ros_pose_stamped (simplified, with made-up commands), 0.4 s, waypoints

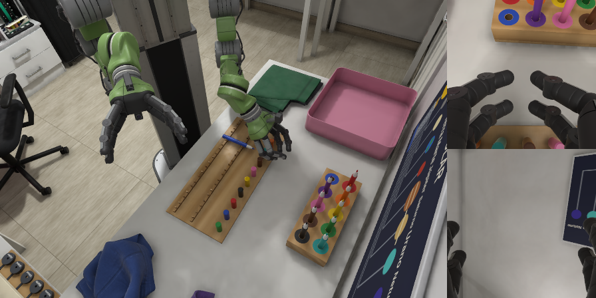R 535 -192 1184, 97 -11 -21, 9 99 -10, 126, tips 18 -74 147, 18 74 147, -18 74 147, -18 -74 147. L 498 168 869, 55 34 -76, 53 -85 1, 16, tips 18 16 146, 18 -16 146, -18 -17 145, -18 16 145. Base. Camera 942 -183 1634, -57 21 -80, 43 90 -7
right_pose: {position: {x: 0.5351, y: -0.1925, z: 1.1843}, orientation: {x: 0.001, y: 0.777, z: -0.067, w: 0.626}}
right_gripper: {position: 0.1261}
right_thumb: {thumb_x: 0.0184, thumb_y: -0.0739, thumb_z: 0.1467}
right_index: {index_x: 0.0184, index_y: 0.0737, index_z: 0.1467}
right_middle: {middle_x: -0.0184, middle_y: 0.0737, middle_z: 0.1467}
right_ring: {ring_x: -0.0184, ring_y: -0.0737, ring_z: 0.1467}
left_pose: {position: {x: 0.4978, y: 0.1683, z: 0.8692}, orientation: {x: -0.901, y: -0.261, z: -0.334, w: 0.093}}
left_gripper: {position: 0.0162}
left_thumb: {thumb_x: 0.0185, thumb_y: 0.0163, thumb_z: 0.1457}
left_index: {index_x: 0.0184, index_y: -0.0159, index_z: 0.1457}
left_middle: {middle_x: -0.0184, middle_y: -0.0167, middle_z: 0.1454}
left_ring: {ring_x: -0.0184, ring_y: 0.0160, ring_z: 0.1455}
base: {forward: 0.0000, left: 0.0000, turn_left: 0.000}

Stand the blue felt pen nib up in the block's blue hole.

right_pose: {position: {x: 0.5350, y: -0.1924, z: 1.1844}, orientation: {x: 0.001, y: 0.777, z: -0.067, w: 0.626}}
right_thumb: {thumb_x: 0.0184, thumb_y: -0.0738, thumb_z: 0.1467}
right_ring: {ring_x: -0.0184, ring_y: -0.0736, ring_z: 0.1467}
left_pose: {position: {x: 0.3980, y: 0.1281, z: 0.8426}, orientation: {x: -0.955, y: -0.280, z: -0.092, w: 0.030}}
left_gripper: {position: 0.0203}
left_thumb: {thumb_x: 0.0185, thumb_y: 0.0181, thumb_z: 0.1466}
left_index: {index_x: 0.0184, index_y: -0.0185, index_z: 0.1471}
left_middle: {middle_x: -0.0184, middle_y: -0.0187, middle_z: 0.1471}
left_ring: {ring_x: -0.0184, ring_y: 0.0185, ring_z: 0.1469}
base: {forward: -0.0001, left: -0.0001, turn_left: 0.000}
